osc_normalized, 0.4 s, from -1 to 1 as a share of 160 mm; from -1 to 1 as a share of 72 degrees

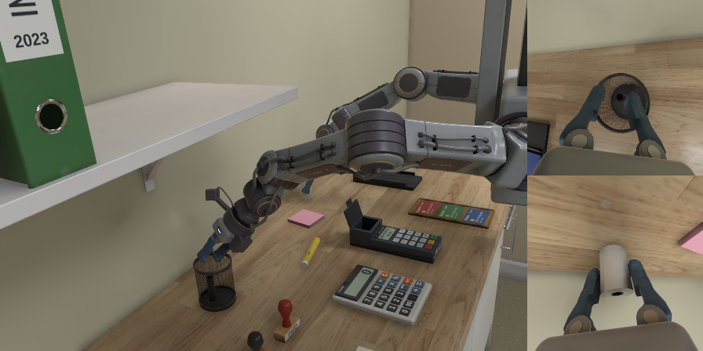R 597 -170 44, 38 18 -91, -43 90 0, 34. L 583 378 115, 64 19 -74, -24 -87 -43, 26. Base. Camera 76 1038 603, 45 -81 -36, -89 -46 -8

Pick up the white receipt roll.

[-0.086, 0.016, 0.361, 0.016, -0.024, 0.027, 0.22, -0.322, -0.103, 0.234, 0.005, 0.002, -0.007, 0.28, 0.000, 0.000, 0.000]
